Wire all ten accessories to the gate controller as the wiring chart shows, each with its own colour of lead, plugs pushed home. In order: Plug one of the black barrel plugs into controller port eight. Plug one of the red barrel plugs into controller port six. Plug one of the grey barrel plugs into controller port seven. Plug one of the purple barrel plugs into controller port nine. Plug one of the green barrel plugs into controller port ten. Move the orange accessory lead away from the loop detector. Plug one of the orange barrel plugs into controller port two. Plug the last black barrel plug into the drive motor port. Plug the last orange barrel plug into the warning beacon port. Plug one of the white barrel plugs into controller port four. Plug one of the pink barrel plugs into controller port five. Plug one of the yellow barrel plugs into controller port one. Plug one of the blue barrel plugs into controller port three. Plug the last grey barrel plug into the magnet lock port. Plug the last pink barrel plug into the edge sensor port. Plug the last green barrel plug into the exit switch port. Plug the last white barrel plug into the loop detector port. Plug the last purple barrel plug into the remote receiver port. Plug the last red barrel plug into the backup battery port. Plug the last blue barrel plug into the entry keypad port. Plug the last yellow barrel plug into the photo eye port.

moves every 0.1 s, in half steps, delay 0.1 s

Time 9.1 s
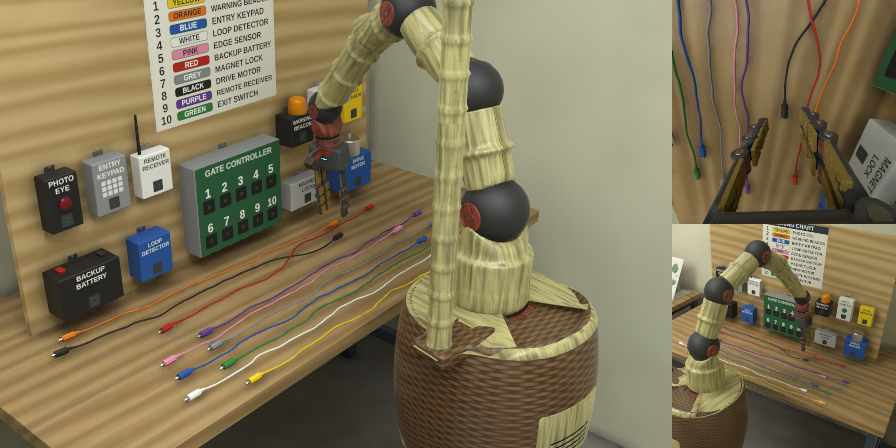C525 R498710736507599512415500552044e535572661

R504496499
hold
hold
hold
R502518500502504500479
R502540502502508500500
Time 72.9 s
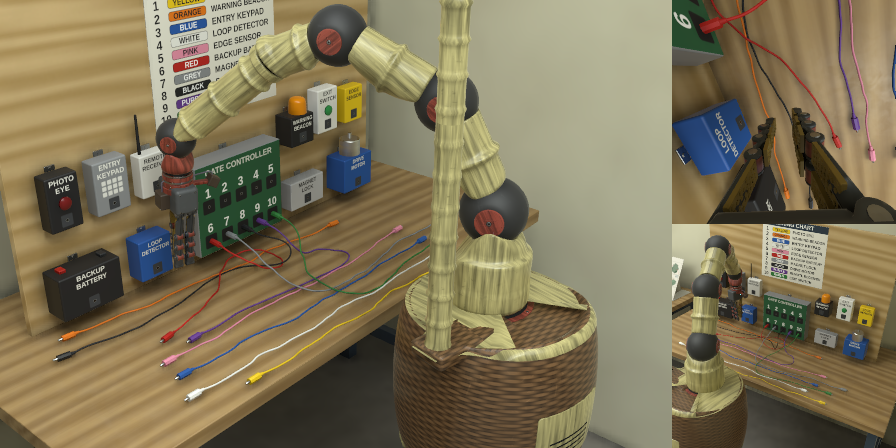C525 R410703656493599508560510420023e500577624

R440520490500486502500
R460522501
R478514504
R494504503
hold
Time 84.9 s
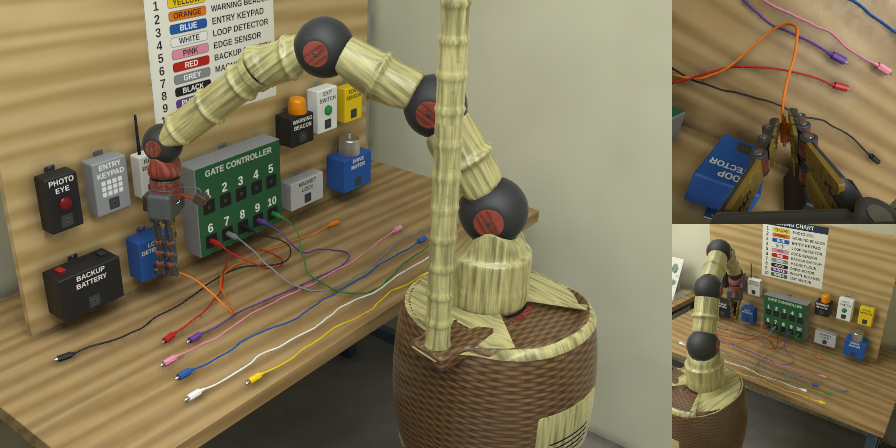C525 R409705654496600497479497402012e497580627

R565464574504524497500
R565464574504524499500
R565462572502526500500
R565462572502526500500
R563464573502526500500
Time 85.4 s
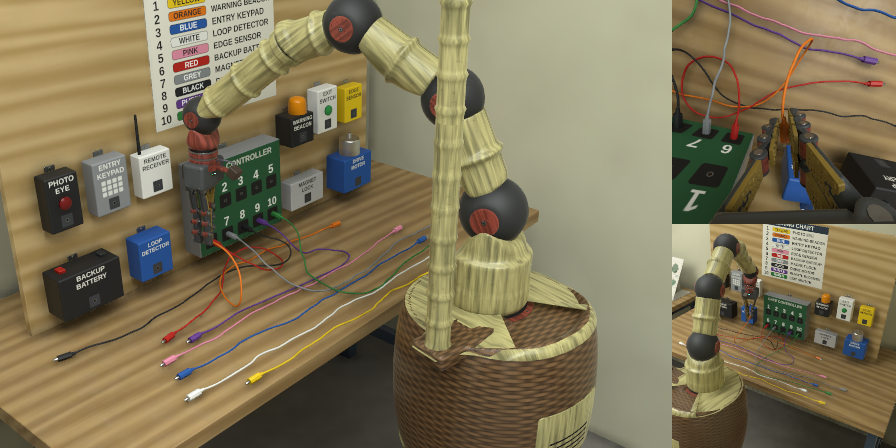C525 R427696674495600500456498410012e510571634

R561466575504526497500
R555468576504524497500
R540478572502518500500
R523488567502512500500
R503500552
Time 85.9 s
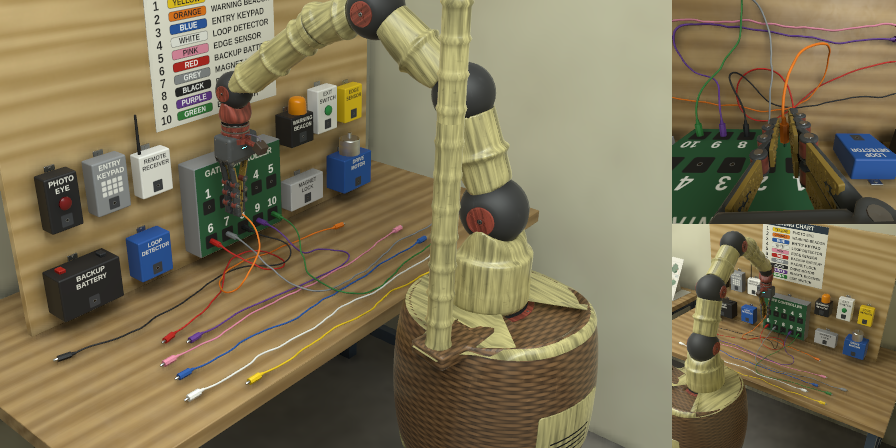C525 R442688694496600502438499422012e519567640

R489508534
R490504516
hold
hold
hold
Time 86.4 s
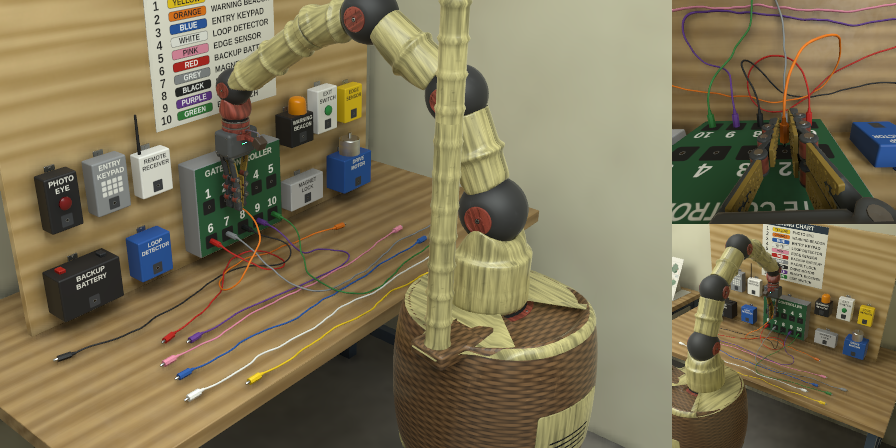C525 R441690703497600503436500423012e517570644

hold
R502498500500502500500
R498498502
R497496505
R495494507
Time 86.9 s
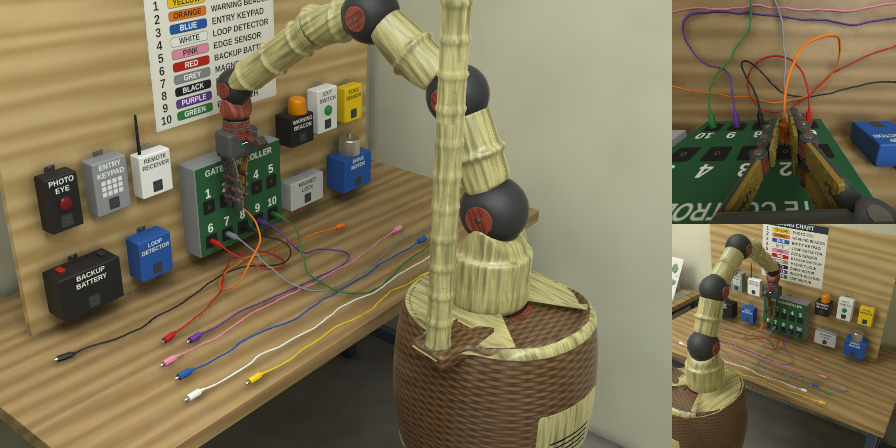C525 R441690703497600503435500424012e517570644

R495496507
R497496505
R497496505
R495494507
R493492509500500502500
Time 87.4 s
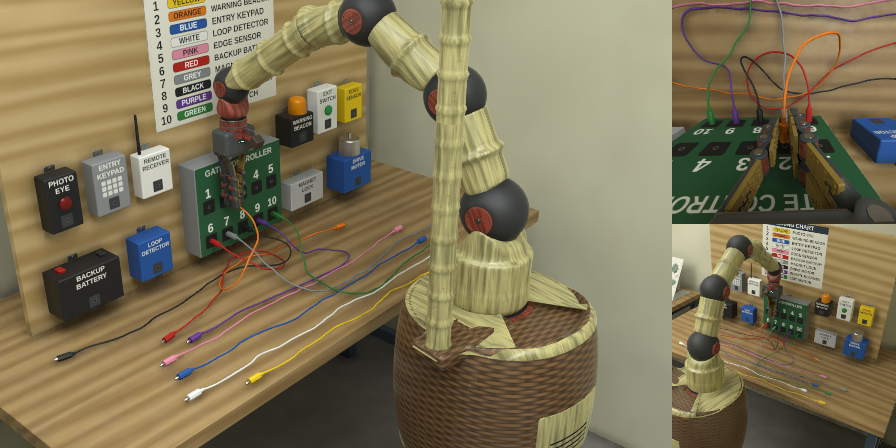C525 R439690704497600503435500424012e516572645

R491492510
R490492512
R490492512
R488492514
hold
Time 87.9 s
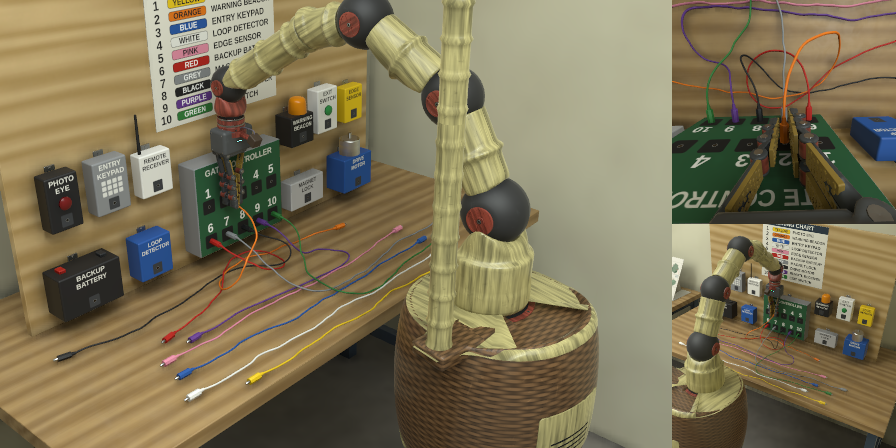C525 R438689705498600502435500424012e514573647

R495494507
R499494504
R500496502
R504496499
R508496497
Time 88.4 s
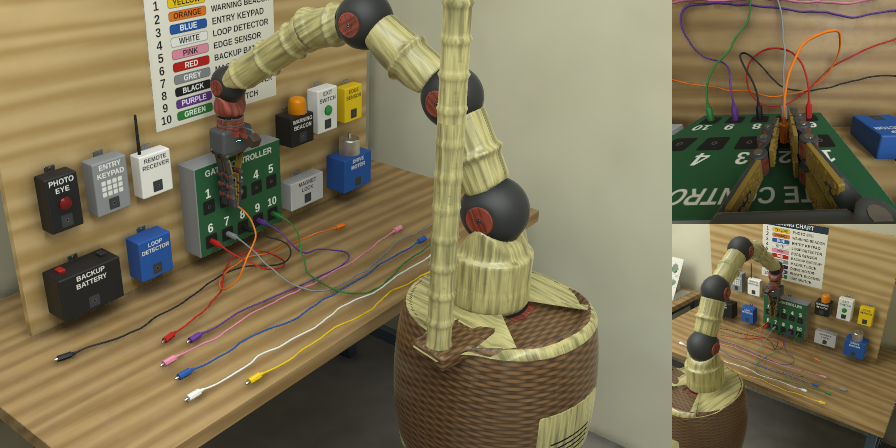C525 R437689706497600502435500424012e514573647

R508496497
hold
hold
R508496497500500500510
hold
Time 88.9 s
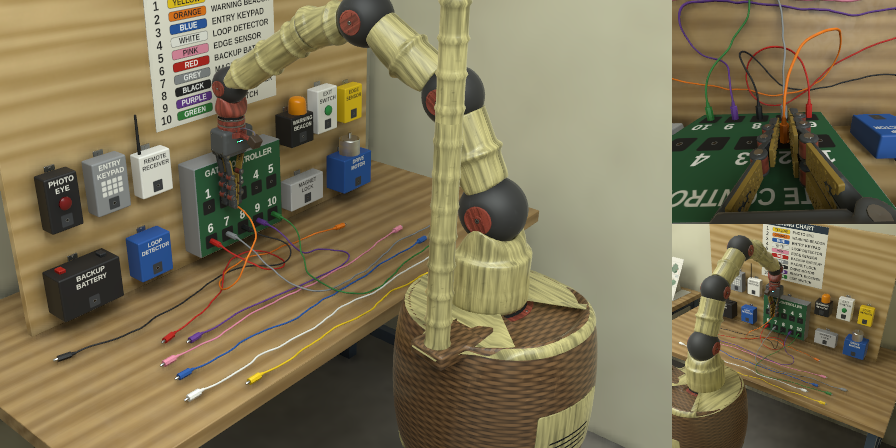C525 R438690706496600503435500424012e515572646

hold
hold
hold
hold
R507490493
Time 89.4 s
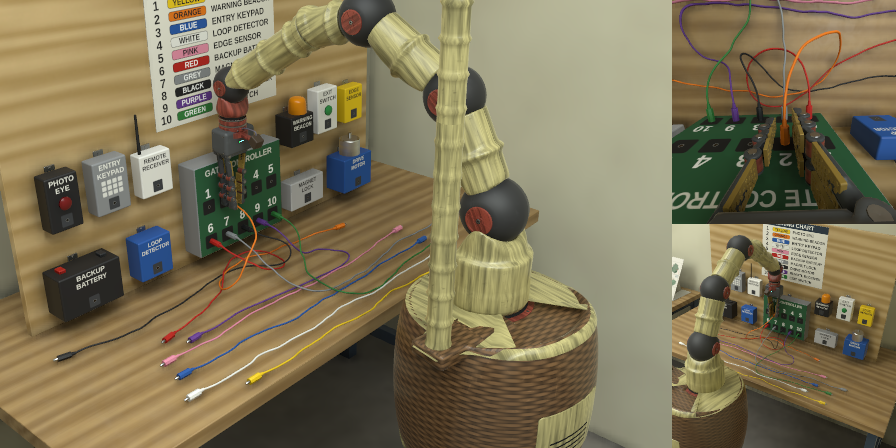C525 R438689705496600503435500424023e515572646

R518472477500496500500
R523460454500490500500
R512460425500480502500
R487472409500472500500
R461492409500468500500
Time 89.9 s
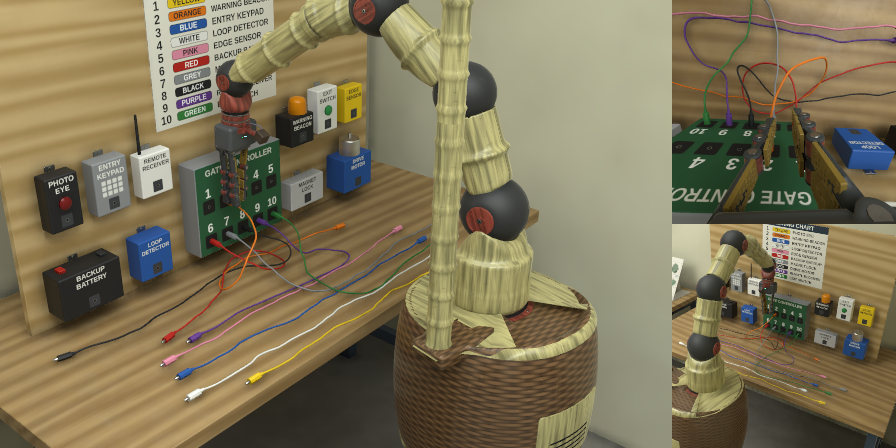C525 R440682693495600503444500417023e521565639

R441510414500466500500
R434518420500466500500
R432516422498466500500
R432514422498466502500
R434516422498466502500
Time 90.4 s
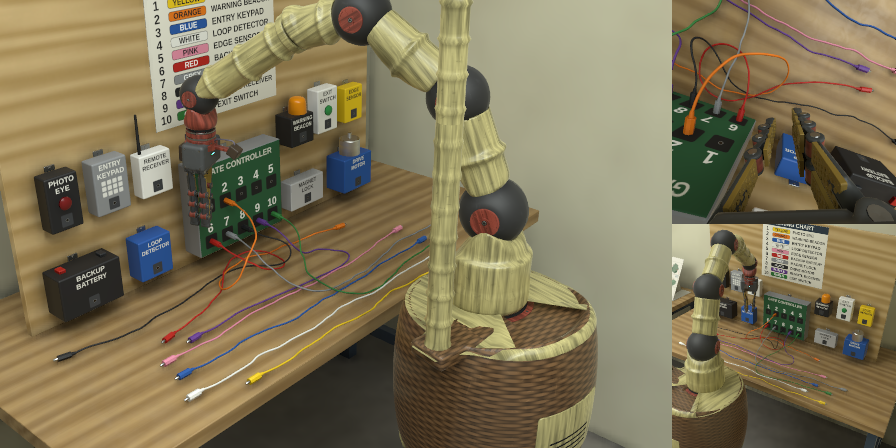C525 R423686670495600502473501404023e513567630

R432516422500466502500
R430518422500468502500
R430518422498468502500
R433518424498466502521
R433518424498466502500
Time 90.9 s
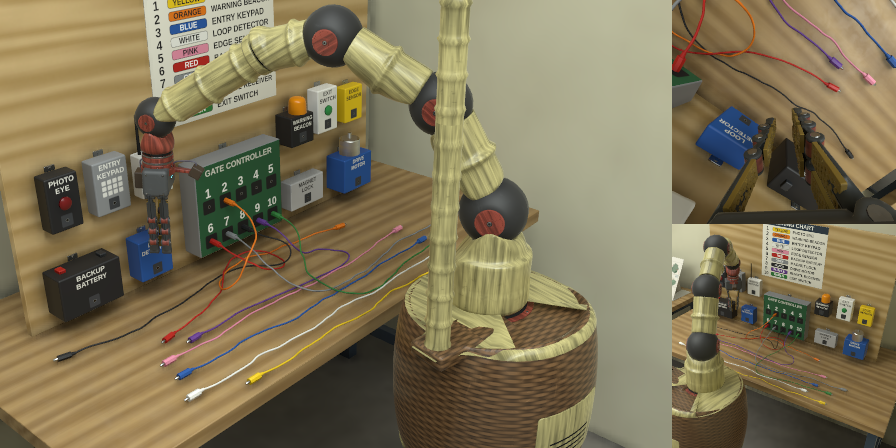C525 R403692649494600500504501400023e500575623

R432516422498466502500
R432516422499466504500
R432518422499466504500
R432518422498466502500
R433518424500466502500
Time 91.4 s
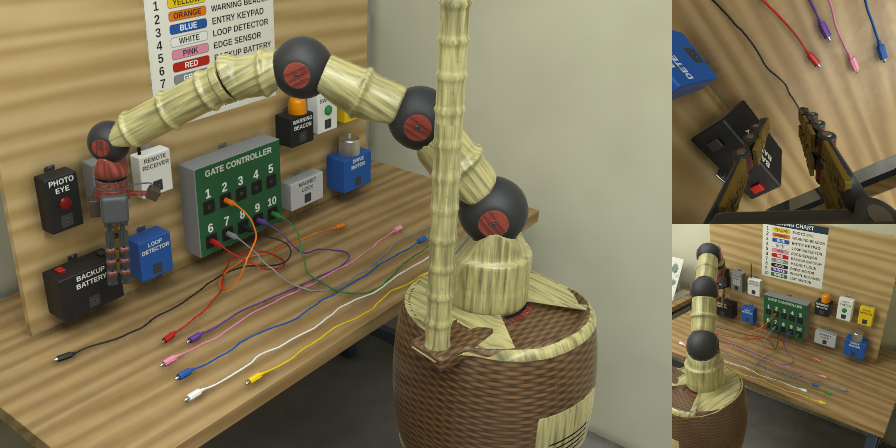C525 R383697628494600498536500407044e486587615

R433520424500468502500
R437522427498472502500
R445528436498480502500
R460530452499488504500
R477530469
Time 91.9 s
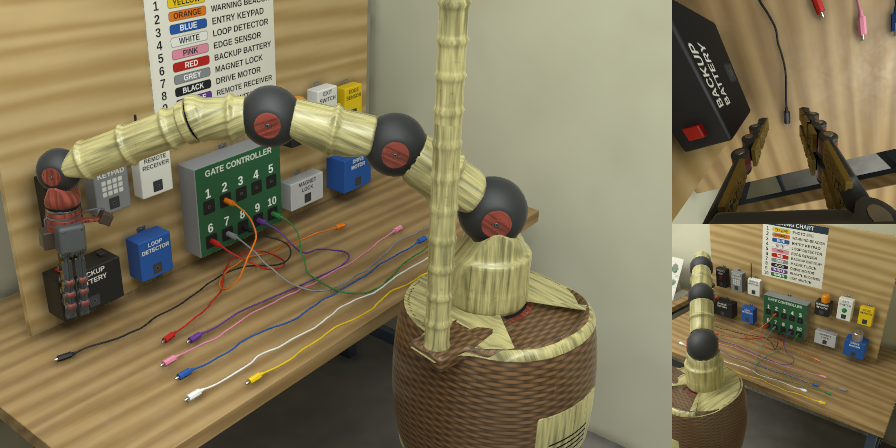C525 R365705609495600497558500419044e472607607

R490520486
R499508496
hold
hold
R502494500500500500500
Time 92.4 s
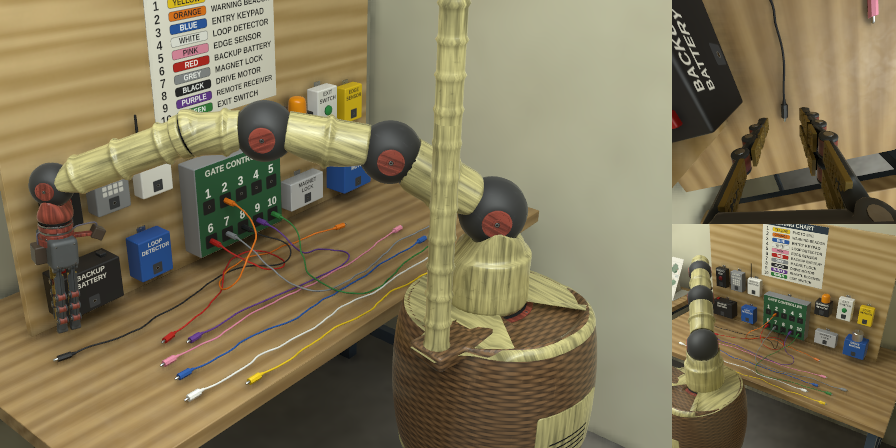C525 R363709606493600496559501419044e470613605

R502496500
hold
R506506499500500500479
R508526501
R508548501500502500500
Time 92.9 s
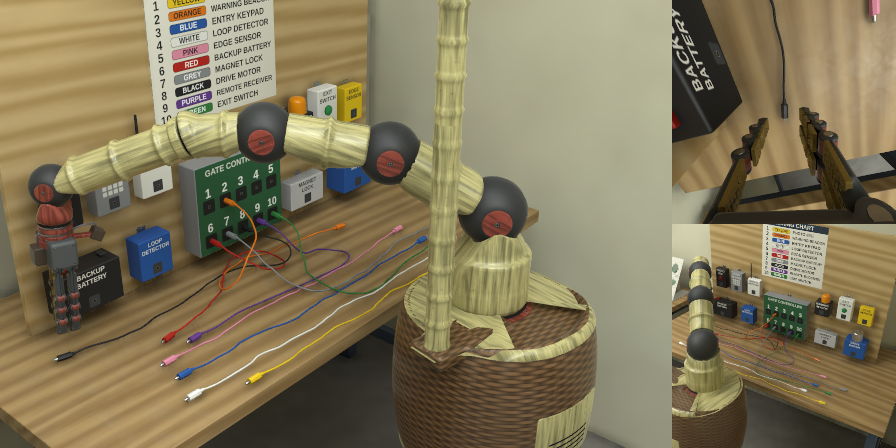C525 R363711606494600496559500419044e469614605

R506560501
R506560499
R506550499500500502500
R504536499
R504524501
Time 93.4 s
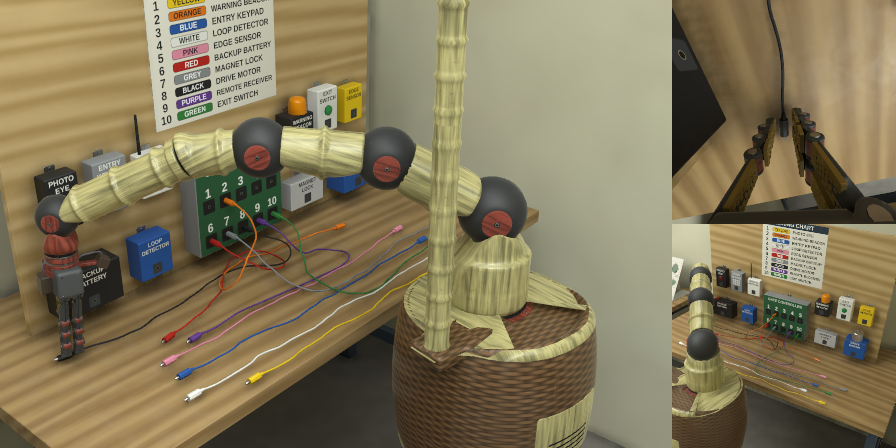C525 R363727606494600496558500419023e467621605

R504512501
hold
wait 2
R506498499500500500477
hold
hold
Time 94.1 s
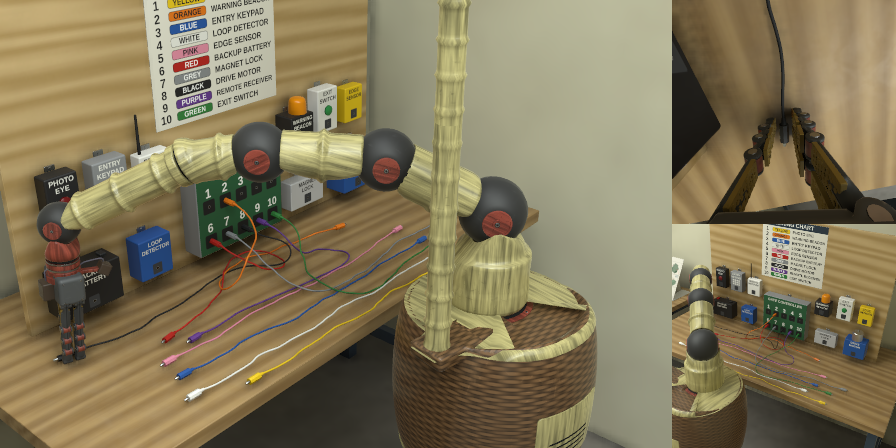C525 R363729606494600496558500419022e467623605

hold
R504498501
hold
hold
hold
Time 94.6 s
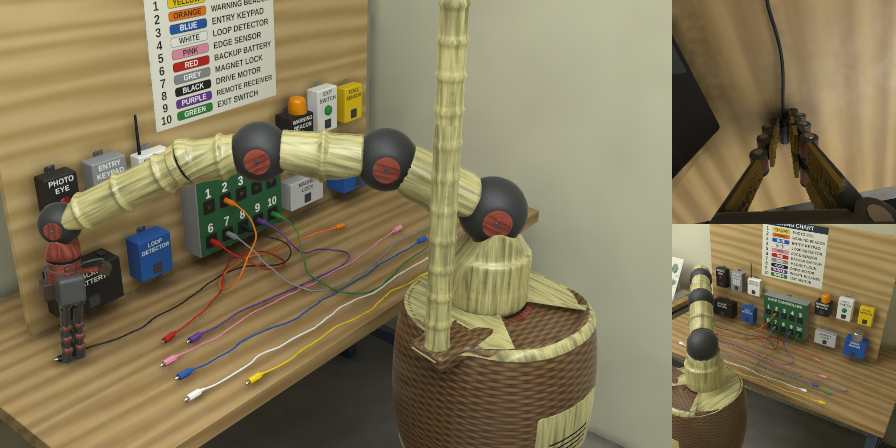C525 R363730606494600496558500419013e467623605

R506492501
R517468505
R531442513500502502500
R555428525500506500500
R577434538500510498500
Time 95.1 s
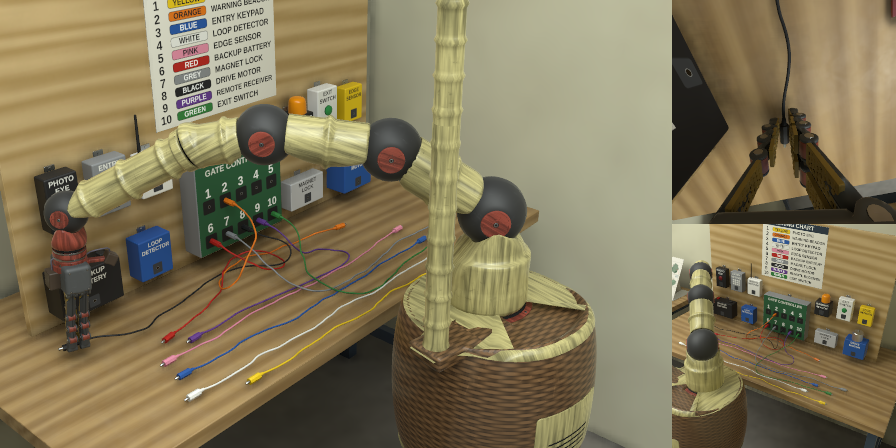C525 R368722608493600496557501418013e470615606

R589446546500512498500
R592456552500514498500
R592464554500518498500
R592466556502518498500
R593470558501518496500
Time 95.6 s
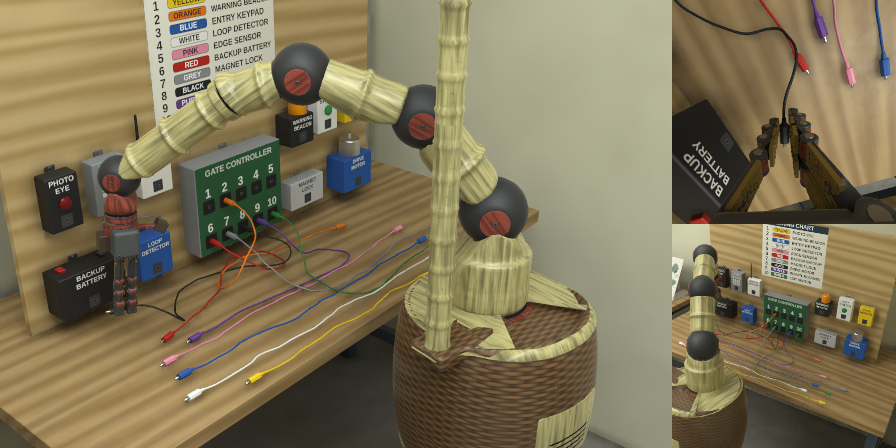C525 R392710621492600497546501411013e486589611

R593474562499518496500
R592478566500518498500
R590480566500518498500
R588482567502520498500
R586482569502520498500
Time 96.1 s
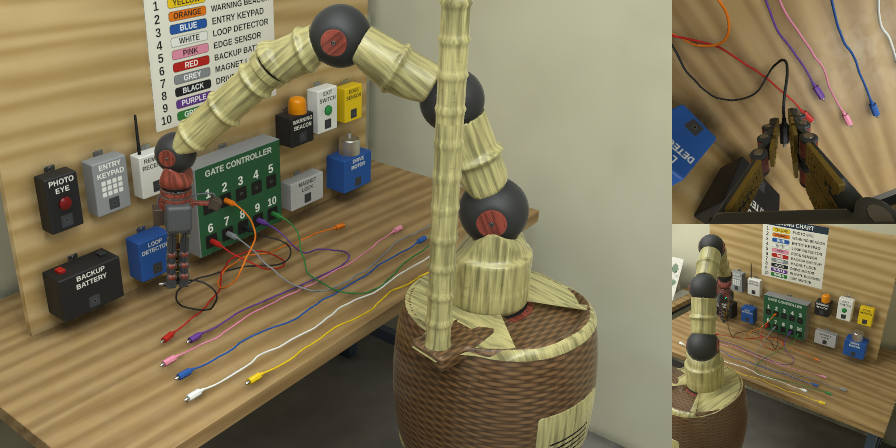C525 R416705638492600498530500405012e503574618

R585484571500518498500
R583486573500518498500
R583488575502518498500
R581490576502518498500
R580490578502518500500
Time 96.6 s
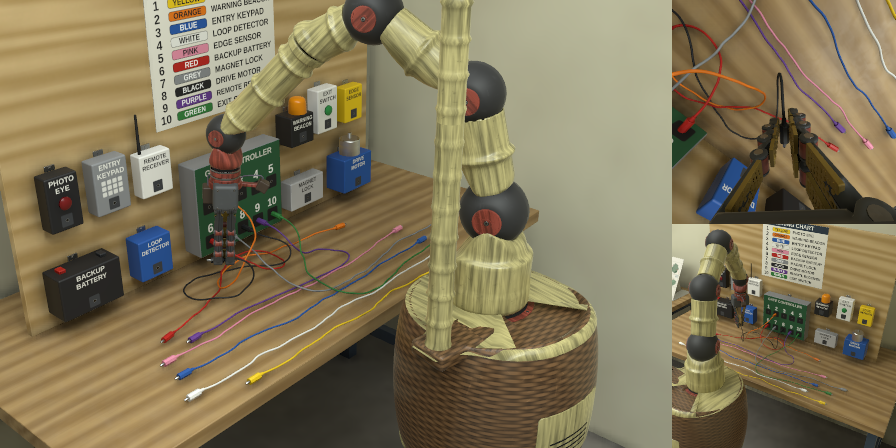C525 R439702658492600499513500401012e518566625

R578490580502518500500
R578492580500518498500
R576494581500518498500
R574496583502518498500
R575496585502518498500
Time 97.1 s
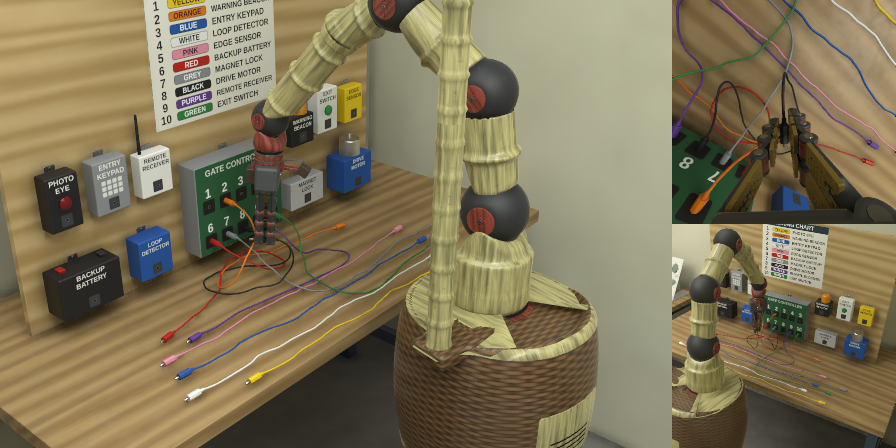C525 R460700680492600500496500400012e529562632

R573498585502518498500
R573498585502520500500
R571498588502520500500
R569500588502518498500
R568502590502518498500
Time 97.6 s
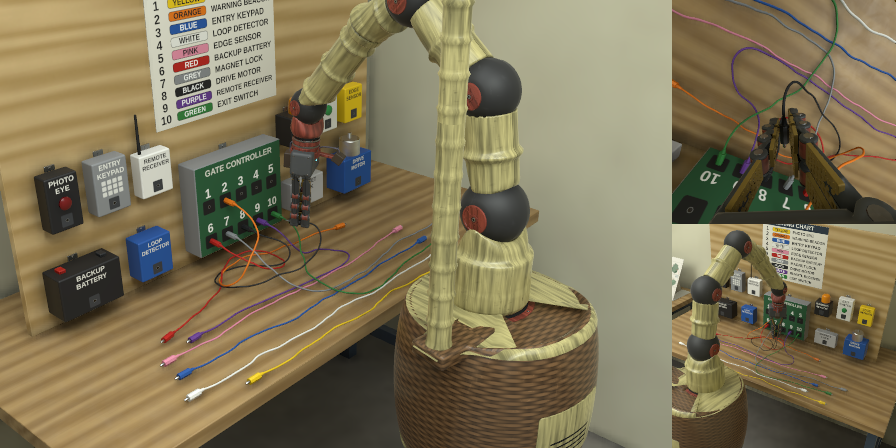C525 R480700703492600502479500402012e537562641

R566502593502518500500
R566502591502518500500
R564504593502518498500
R562506593502518498500
R560506595502518500500
